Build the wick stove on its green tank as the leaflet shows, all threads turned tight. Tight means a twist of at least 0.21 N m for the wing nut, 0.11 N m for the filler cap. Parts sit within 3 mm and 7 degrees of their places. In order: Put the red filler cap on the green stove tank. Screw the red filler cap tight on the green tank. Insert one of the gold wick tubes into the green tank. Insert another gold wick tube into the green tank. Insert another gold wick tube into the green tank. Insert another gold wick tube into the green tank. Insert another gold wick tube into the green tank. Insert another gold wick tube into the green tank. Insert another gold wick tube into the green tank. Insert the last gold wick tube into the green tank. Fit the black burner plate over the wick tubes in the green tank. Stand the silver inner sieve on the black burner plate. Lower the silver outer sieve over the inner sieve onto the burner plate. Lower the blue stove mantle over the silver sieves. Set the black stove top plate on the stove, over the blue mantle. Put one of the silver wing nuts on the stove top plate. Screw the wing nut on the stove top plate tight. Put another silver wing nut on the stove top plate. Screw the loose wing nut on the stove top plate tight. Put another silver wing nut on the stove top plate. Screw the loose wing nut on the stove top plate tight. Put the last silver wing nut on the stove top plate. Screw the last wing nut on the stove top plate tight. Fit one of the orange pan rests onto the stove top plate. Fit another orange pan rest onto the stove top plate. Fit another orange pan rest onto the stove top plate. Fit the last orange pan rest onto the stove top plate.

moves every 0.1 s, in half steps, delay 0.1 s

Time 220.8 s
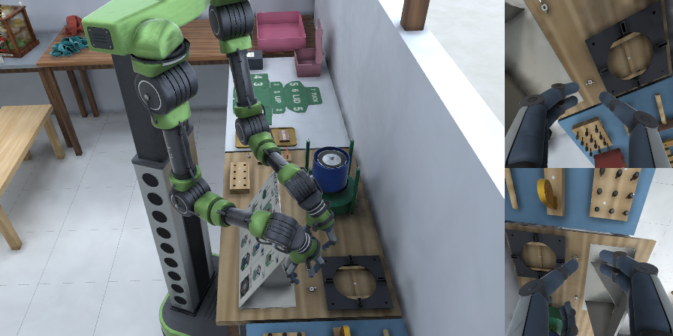C541 R524775444500600501402500480030t500476645i512523647m488523647e441737493 L540785481500600500585500448029t500524645i512477646m488477646e490731569

hold
hold
hold
hold
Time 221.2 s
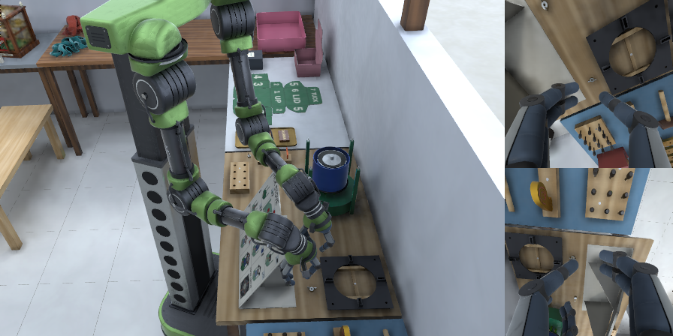C541 R524776443500600501402500480030t500476645i512523647m488523647e441737493 L540785480500600500585500447029t500524645i512477646m488477646e491731569

hold
hold
hold
hold
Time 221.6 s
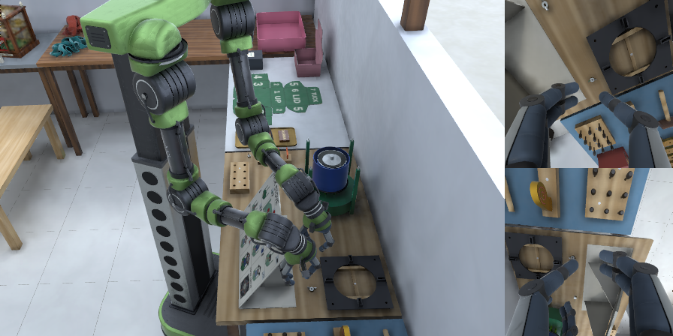C541 R524775444500600501402500480030t500476645i512523647m488523647e441737493 L540785481500600500585500447029t500524645i512477646m488477646e490731569

hold
R499506502e500508500 L499506502e500508500
R497522503e500524500 L497522503e500524500
R497538505e500540500 L497538505e500540500
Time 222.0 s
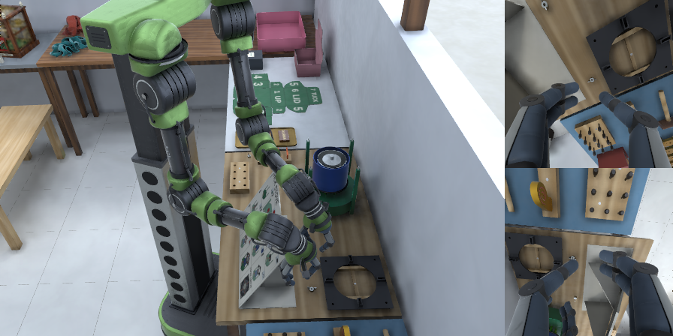C541 R524776443500600501402500480030t500476645i512523647m488523647e441738493 L540786480500600500585500447029t500524645i512477646m488477646e490732569

R499548502e502550500 L499548502e502548500
R500546502e501550498 L500546502e501548498
R500532502e501538498 L500534502e501536498
hold
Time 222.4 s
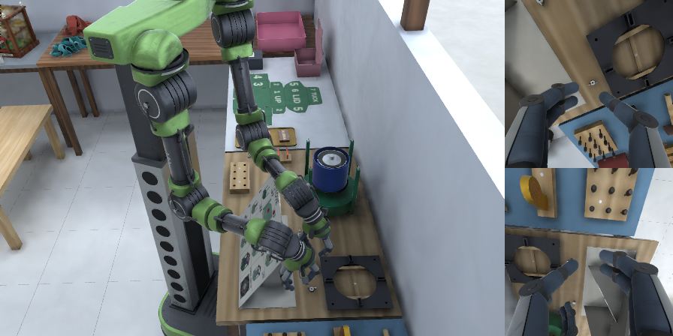C541 R524784444500600501402500480030t500476645i512523647m488523647e441744493 L540793480500600500585500447029t500524645i512477646m488477646e490739569

hold
hold
hold
R499500502
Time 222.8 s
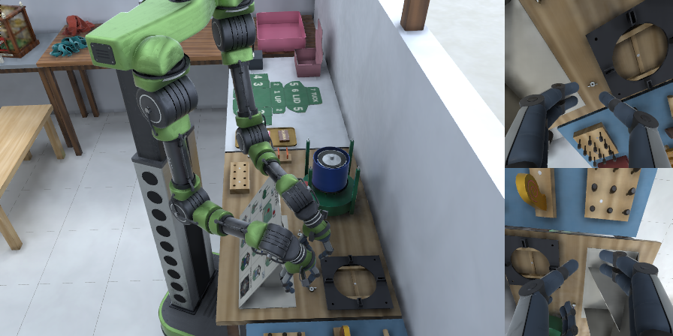C541 R524786444500600501402500480030t500476645i512523647m488523647e441747493 L540795480500600500585500447029t500524645i512477646m488477646e490741569

hold
R507500502 L505498503500498500500
R520498505 L515494509500492500500
R542506510 L533502518500484500500
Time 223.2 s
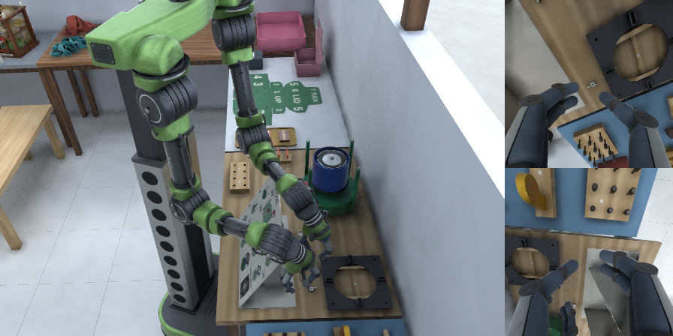C541 R524786444500600501402500480030t500476645i512523647m488523647e441747493 L540795481500600500585500448029t500524645i512477646m488477646e490741569

R570528515 L557522531500474500500
R593550518 L579544542500464500500
R606564521 L592556547500458500500
R611568524 L597560550500456500500
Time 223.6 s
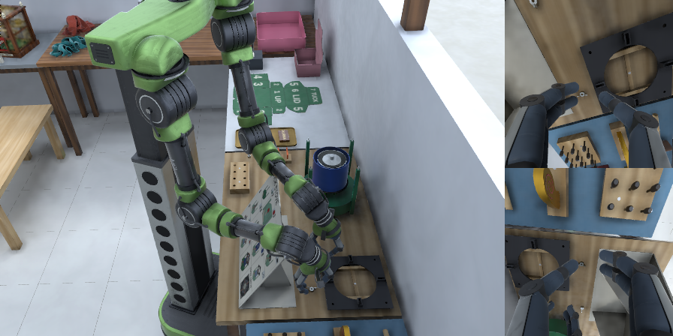C541 R539793446500600501402500480030t500476645i512523647m488523647e450746488 L553801487500600500594500466029t500524645i512477646m488477646e495740568

R613568523498500499500 L598558552500454498500
R613566523 L593554549500456498500
R615564523 L583548543500462498500
R611560522 L565542535500470498500
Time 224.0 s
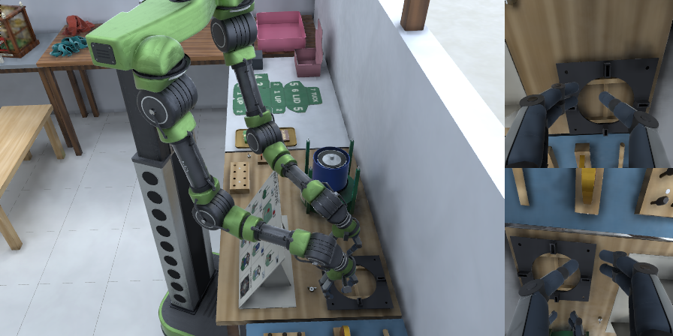C541 R557804449499600501402499480030t500476645i512523647m488523647e460744484 L568810494500600500599500489029t500524645i512477646m488477646e500738566

R600556520 L543538524500480500500
R579550517 L522528515500488500500
R552542512 L508514506
R527532508
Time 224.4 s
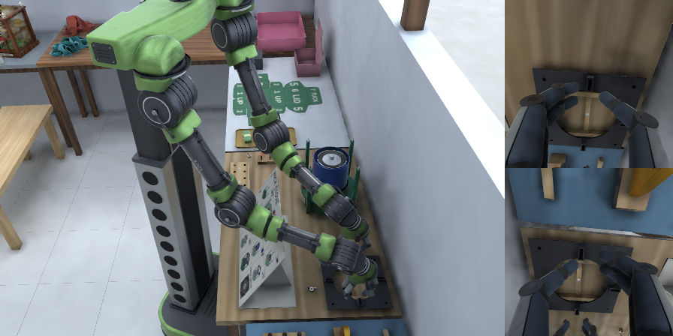C541 R575815453499600501402499480030t500476645i512523647m488523647e480736479 L576817498499600500600501501029t500524645i512477646m488477646e507735562

R509516504498498499500 L499500502500500498500
hold
hold
hold
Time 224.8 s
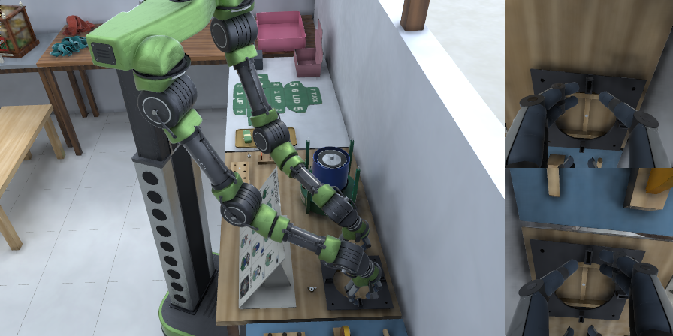C541 R576817453500600500402500479030t500476645i512523647m488523647e482735479 L576817498500600500600500501029t500524645i512477646m488477646e507735562

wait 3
R499498502
hold
L498498500
hold
hold
R499516502502502500500 L497516505500502500500
R501534504t500504500i500496500m500495500 L498534509t500496500i500503500m500504500
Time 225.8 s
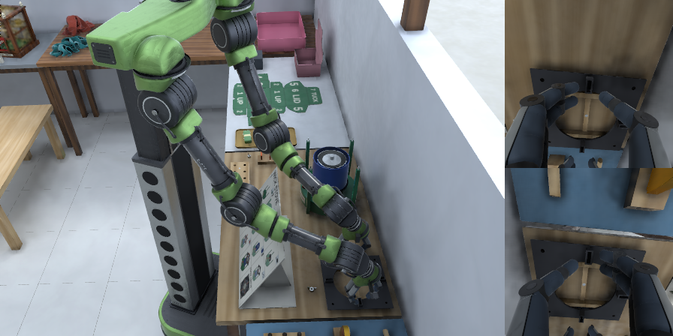C541 R576817453500600500402500479030t500476645i512523647m488523647e482734479 L576817498500600500600500501029t500524645i512477646m488477646e507734562

R501544504i500495500m500494500 L498544509500502500500i500504500m500505500
R500540502t500504500i500495500 L499540504t500496500
R499526502t500504500i500495500m500494500 L499526502t500496500i500504500m500505500
Rt500504500i500495500m500494500 Lt500496500i500504500m500505500
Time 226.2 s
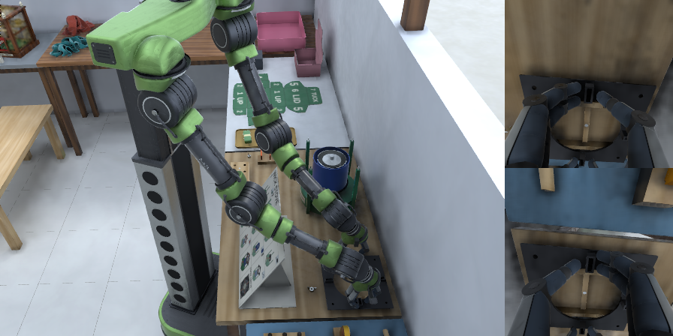C541 R577825453500600501402500480020t500480645i512519647m488517647e486732477 L576825498500600500600500500021t500519645i512481646m488482646e509733560

Rt500504500i500499500m500494500 Lt500496500i500504500m500505500
Rt500504500i500501500m500494500 Lt500496500i500504500m500505500
Rt500504500m500495500 Lt500496500i500504500m500505500
Rt500504500m500495500 Lt500501500i500504500m500505500
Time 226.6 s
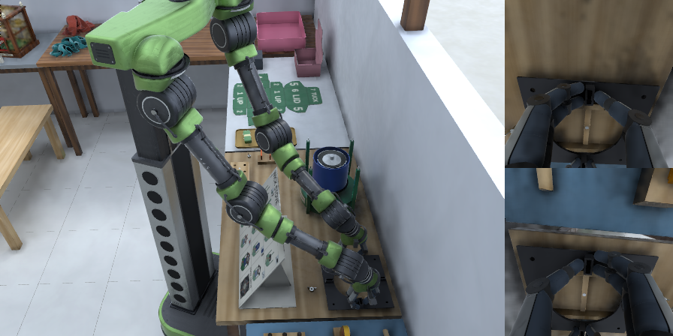C541 R577825453500600500402500480013t500485645i512517647m488512647e487731477 L576825498500600500600500500012t500515645i512486646m488487647e509733560

Rt500503499i500497499m500497499 Li500504500m500499500
Rt500511495i500490497m500491496 Lt500496498i500502499m500503498
Rt500519490i500484494m500484492 Lt500485495i500507497m500508497
Rt500521489i500484494m500482492 Lt500478490i500513494m500515494
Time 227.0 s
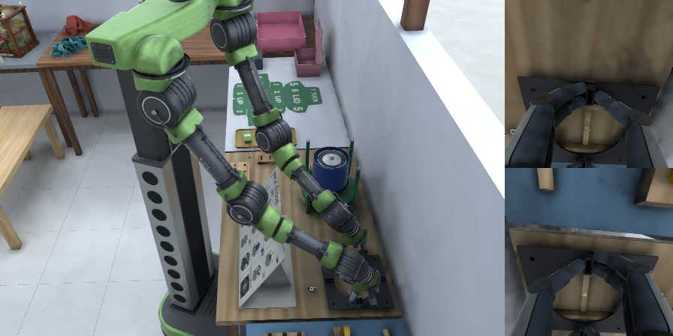C541 R577825453500600501402500480009t500486645i512514646m488510646e487731477 L576825498500600500600500500010t500515645i512488646m488488646e509733560

Lt500478489i500515493m500517493
R497498503 L499498502i500516493
R497486503 L499486502
R497474503 L499474502t500480490
R499464502t500515493i500490496m500487494 L498462500
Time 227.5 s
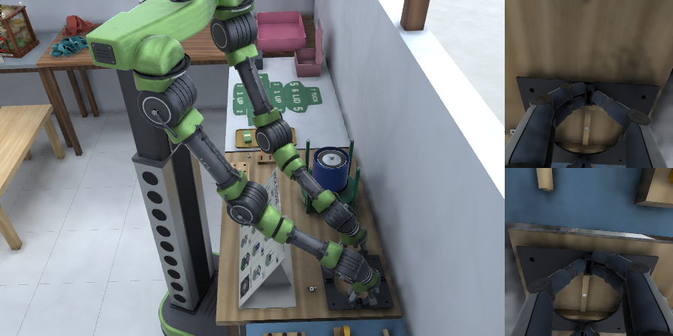C541 R577825453500600501402500480007t500487644i512513646m488510646e485732478 L576825499500600500600500500007t500513644i512488646m488488646e508733561

R497462503t500513494m500487494 L496462501
R499472502 L496472501
R499482502t500515493i500488495m500485493
Rt500517492i500486494m500483492 L500492502
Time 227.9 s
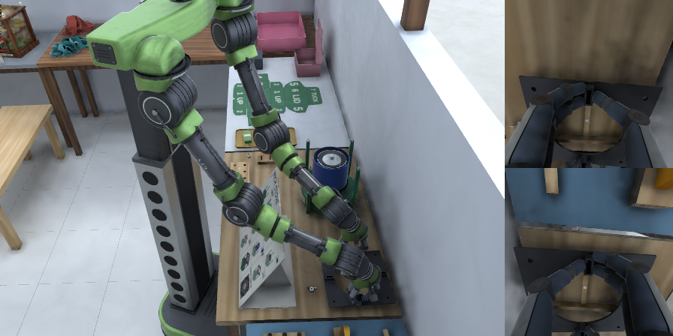C541 R577820453500600500402500480008t500487644i512514646m488510646e483734479 L575819499500600500600500500007t500512644i512488646m488488646e506735562

Rt500519490i500485493m500482491 L500496502
hold
R497494503 L498494500
R497478503t500519491i500485494 L496478501
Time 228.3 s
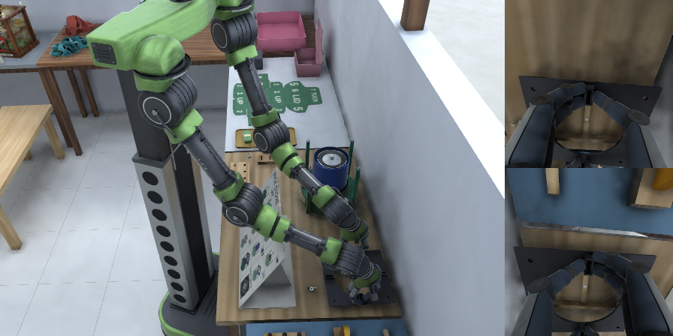C541 R577819453500600501402500480007t500488644i512514645m488510646e483734479 L576819499500600500600500500007t500512644i512488646m488488646e507735563

R497456503 L498456500
R499426502 L498428500
R499404502 L500404502
R499386502 L499384502m500518492
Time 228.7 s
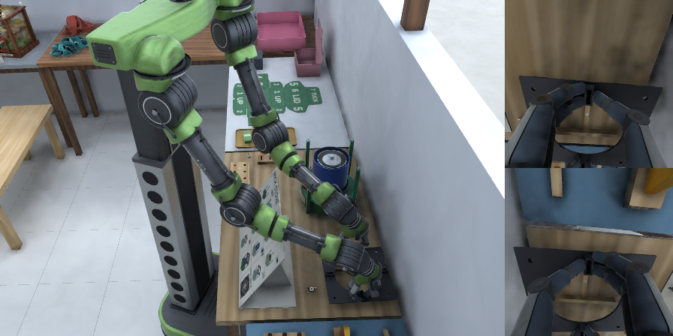C541 R577813453500600501402500480007t500488644i512514646m488510646e481735479 L576813498500600500600500500007t500512644i512488646m488488646e505736564

R499374502 L499374502
R499368502 L498368500
R499368502 L498366500
R499368502 L498366500
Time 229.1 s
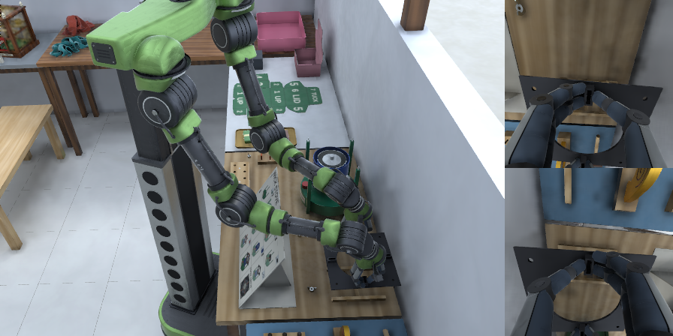C541 R577793453500600500402500480007t500488644i512514646m488510646e478737481 L576793499500600500600500500007t500512644i512488646m488488646e503737566

R499368502 L498366500
R499368502 L499366502
R499370502 L499368502
R499380502 L499380502
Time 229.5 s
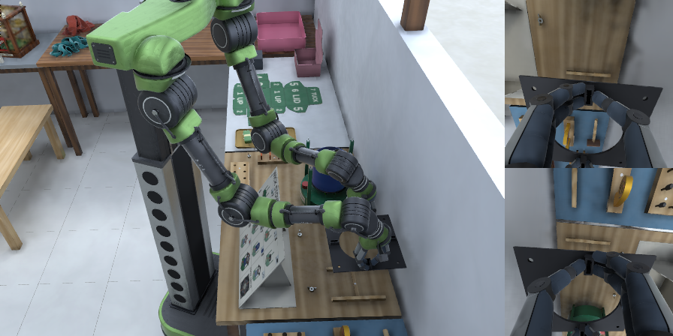C541 R577768453500600500402500480007t500488644i512514646m488510646e482735479 L576768499500600500600500500007t500512644i512488646m488488646e506735563

R499396502 L498394500
R499418502 L498418500
R499442502 L498438500
R499466502 L499464502
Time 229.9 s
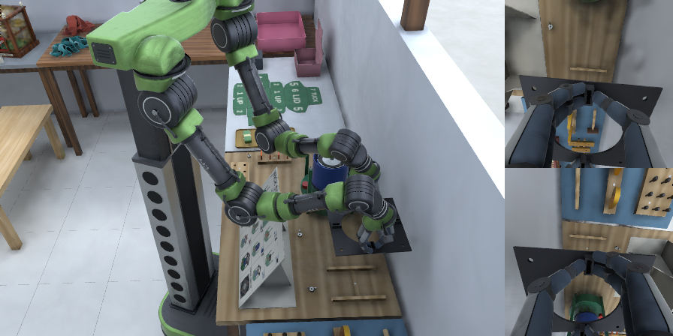C541 R577751453500600500402500480007t500488644i512514646m488510646e486732477 L576751498500600500600500500007t500512644i512488646m488488646e509732559

hold
hold
hold
hold
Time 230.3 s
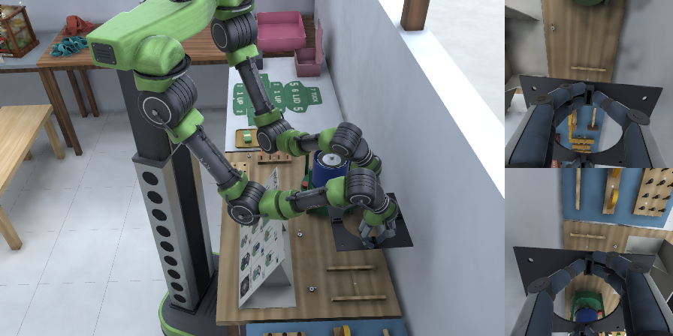C541 R577748453500600501402500480007t500488644i512514646m488510646e487731477 L576748498500600500600500500007t500512644i512488646m488488646e510732559

B497500502
Lt500481491i500517492m500518491 B489500510
B476500521
B464499531
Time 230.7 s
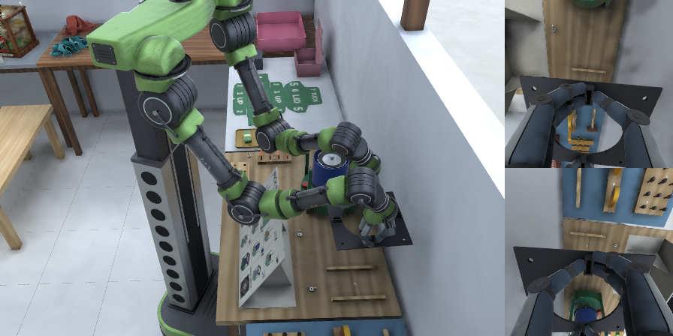C541 R577749458499600501403500477007t500488644i512514646m488510646e485731480 L574749503500600501600500503007t500512644i512488646m488488646e505732562

Rt500518492i500484493m500481491 L486490509 B453499539
R487488509 B445499546
B439498551
B437497554
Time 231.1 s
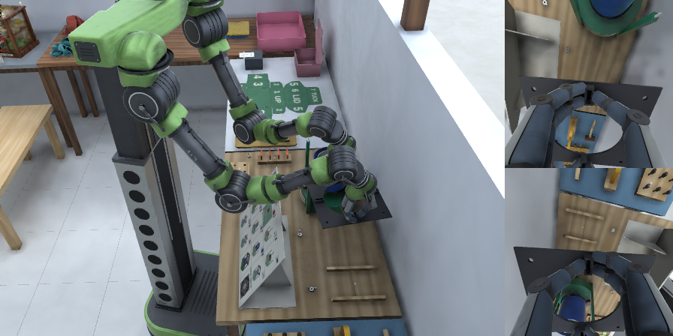C541 R566748482500600500406500466007t500487644i512513646m488510646e476732490 L559748526500600500599500514007t500512644i512488646m488488646e488732574

B437497555
B439498553
B444498549
B451498543
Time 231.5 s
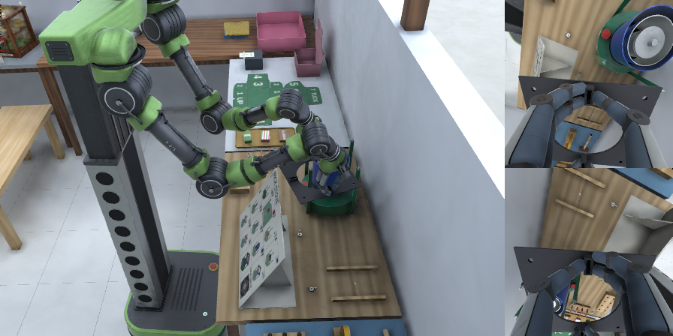C541 R549748514500600500414500450007t500487644i512513646m488510646e456731508 L533748557500600500595500532007t500512644i512488646m488488646e452732592

B460499535
B471500525
B484500514
B495502505
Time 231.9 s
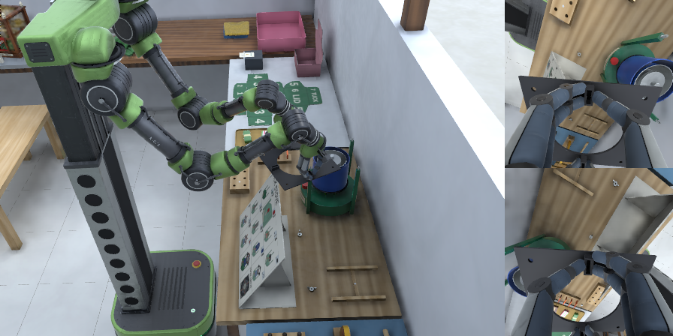C541 R539747527500600500418500443007t500487644i512513646m488510646e449731513 L520748568500600500592500539007t500512644i512488646m488488646e438732597

B502510500
B504523499
L496496510498500500500 B505536500
B506547501
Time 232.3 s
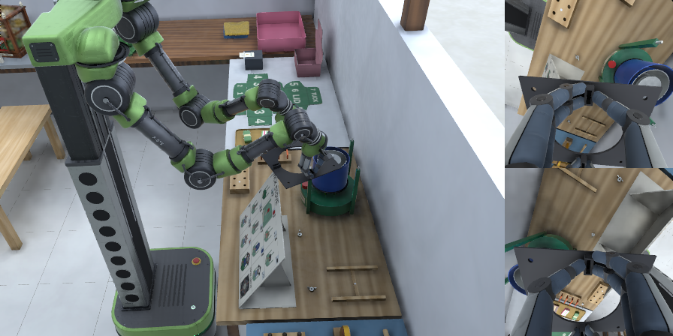C541 R541749532499600501418500443007t500487644i512513646m488510646e448731518 L522748573500600501592500540007t500512644i512488646m488488646e437731602

B507555501
B508561500
R498498498500502500500 B508562500
B508559500
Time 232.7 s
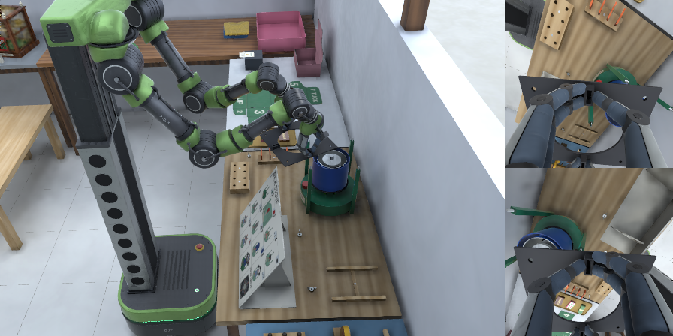C541 R542748560500600500418500443007t500487644i512513646m488510646e450731542 L523748601500600499592500540007t500512644i512488646m488488646e438732626

B508553500
L497496493 B507546500
B505535501
B503523501
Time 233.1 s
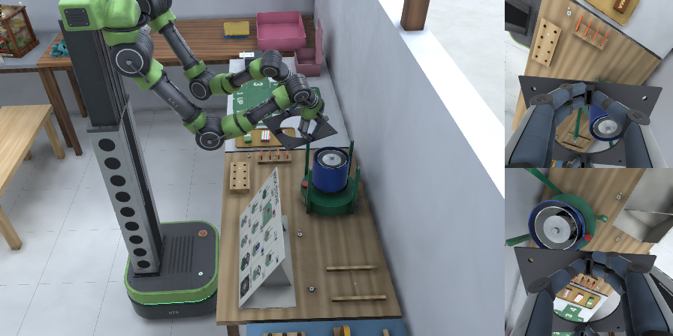C541 R545748584500600500418500443007t500487644i512513646m488510646e453731569 L526748625500600499592500540007t500512644i512488646m488488646e441732653

B501510500
hold
R497498491
hold
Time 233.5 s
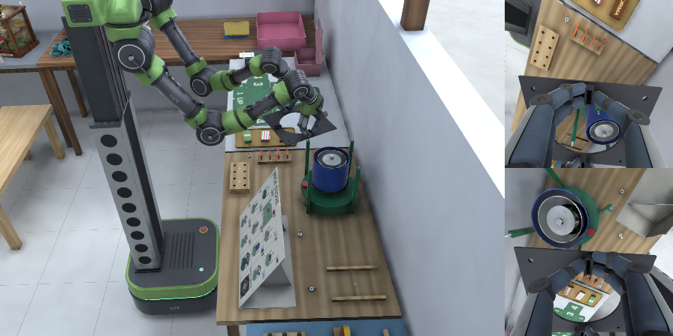C541 R544748585500600500418500443007t500487644i512513646m488510646e453731572 L526748627500600500592500540007t500512644i512488646m488488646e441732655

hold
hold
hold
Lt500482492
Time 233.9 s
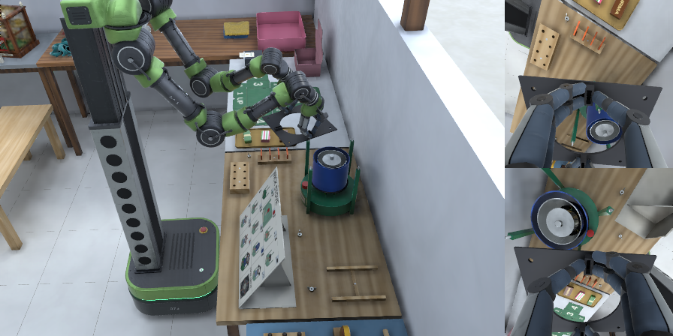C541 R545748585500600500418500443007t500487644i512513646m488510646e453731571 L526748626500600500592500540007t500512644i512488646m488488646e441732655

hold
hold
hold
hold
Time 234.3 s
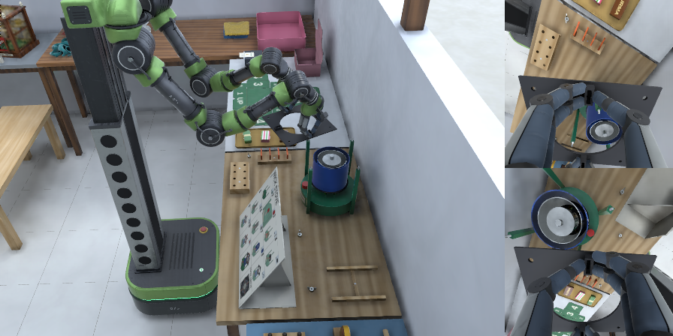C541 R545748585500600500418500443007t500487644i512513646m488510646e453731572 L526748626500600500592500540007t500513644i512488646m488489646e441732655

hold
R497498504 L497500504
R498510502e504512501 L497510504e504512499
R496528501e504530501 L496528501e504530499
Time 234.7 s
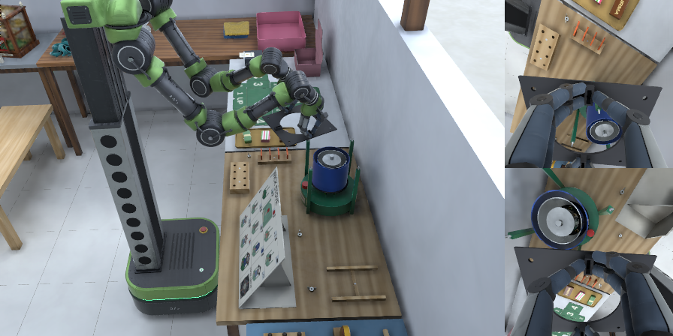C541 R545748585500600500418500443007t500487644i512513646m488510646e453731572 L526748627500600500592500540007t500513644i512488646m488489646e441732655

R496548501e502546500 L496548501e502546500
R498558502e500552500 L498560500e500552502
R498558502e500552500 L498558502e500552500
R498552502e502550500 L498552502e502550500
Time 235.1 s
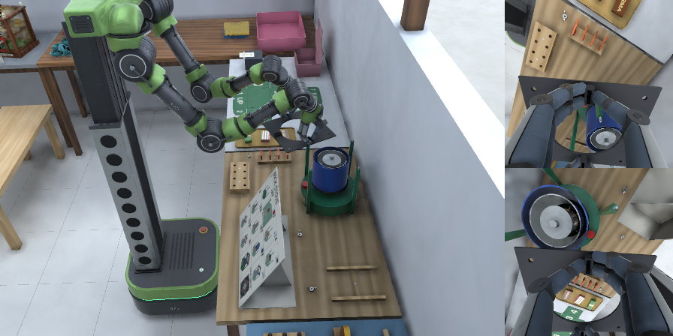C541 R545757585500600501418500443007t500487644i512513646m488510646e452738572 L526757626500600500592500540007t500513644i512488646m488489646e441739656

R496548501e504548501 L496546501e504548499
R496544501e504548501 L496544501e504548499
R496538501e506546501 L496540501e507546497
R498526502e510538502 L498526502e509538497
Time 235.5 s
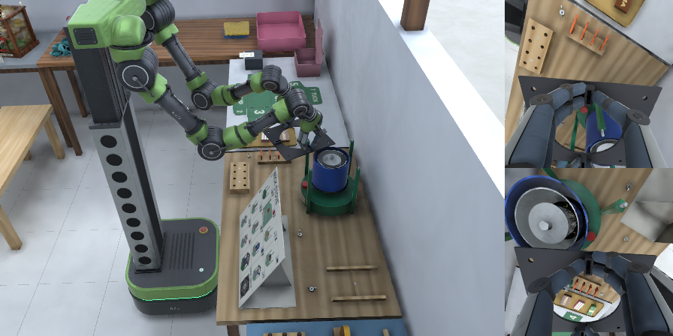C541 R545766585500600500418500443007t500487644i512513646m488510646e452747572 L526766626500600500592500540007t500513644i512488646m488489646e441748656

R498510502
hold
hold
hold
